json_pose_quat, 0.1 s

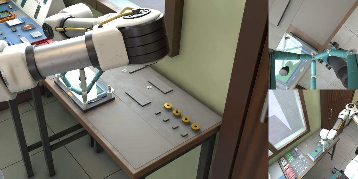R 391 -26 43, 0 0 -100, -98 -18 0, 9, tips 0 -10 167, 10 5 168, -9 6 168. Base. Camera 42 -926 782, 42 69 -59, 86 -51 1
{"arm": {"position": [0.391, -0.026, 0.043], "rotation": [0.000, -0.767, 0.642, -0.001], "gripper": 0.009, "thumb": [0.000, -0.010, 0.167], "index": [0.010, 0.005, 0.168], "middle": [-0.009, 0.006, 0.168]}, "base": [0.000, 0.000, 0.000]}

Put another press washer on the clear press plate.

{"arm": {"position": [0.389, -0.025, 0.038], "gripper": 0.000, "thumb": [0.000, -0.005, 0.164], "index": [0.005, 0.002, 0.165], "middle": [-0.004, 0.004, 0.166]}}
